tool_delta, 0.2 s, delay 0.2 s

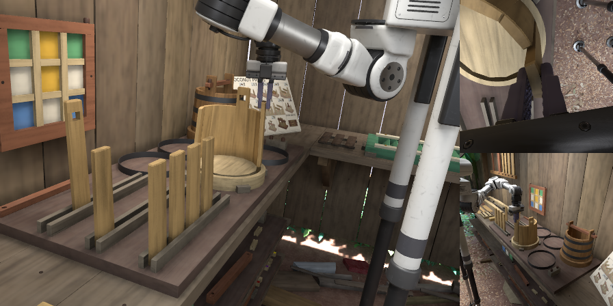R 115 168 1077, 4 100 -1, 99 -5 -16, 12. Base. Camera 430, 3 29 96, 100 -10 0

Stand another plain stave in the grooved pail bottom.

R501499509500500500488 B500500500
